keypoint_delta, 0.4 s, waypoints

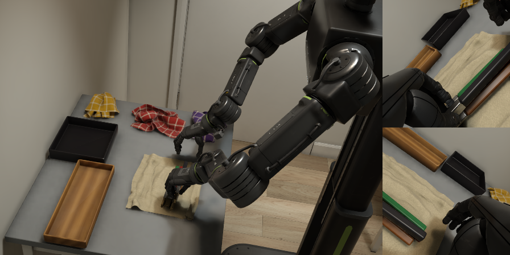R 102 1047 1158, -2 99 -13, -98 0 20, 52, tips 13 7 104, 18 72 105, 3 72 105, -11 72 102, -24 74 92. L 71 1065 1002, -6 100 4, 93 7 -36, 7, tips 14 -29 105, 18 -50 106, 3 -48 105, -10 -46 102, -23 -45 92. Base. Camera 1111, 7 63 77, 99 -11 0

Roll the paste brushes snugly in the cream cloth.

R500500500496500501505500499t500500500i500500500m500500500r500500500l500499500 L487500503501499500514501495t500483494i500509497m500503499r500502499l500500500 B500500500
